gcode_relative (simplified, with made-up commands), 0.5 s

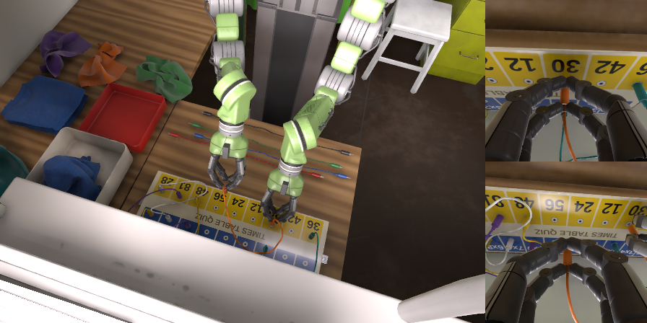R 567 -37 162, 47 5 -88, -10 99 0, 0, tips 18 -5 147, 18 7 147, -18 11 147, -18 -7 147. L 585 115 78, 52 0 -86, 0 100 0, 0, tips 18 6 147, 18 -6 147, -18 -11 147, -18 7 147. Base. Camera 911 99 942, -46 -13 -88, -30 95 2

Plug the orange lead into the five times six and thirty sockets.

T1 G91 G1 X-0.4 Y-0.2 Z0.3
T2 G91 G1 X-4.0 Y0.0 Z-22.1
